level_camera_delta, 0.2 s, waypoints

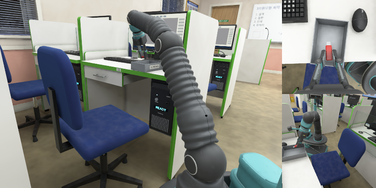R 22 111 1087, 26 90 35, 81 0 -59, 18. Camera 954, 1 32 95, 100 -4 0

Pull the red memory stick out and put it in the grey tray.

R501503502500500500482
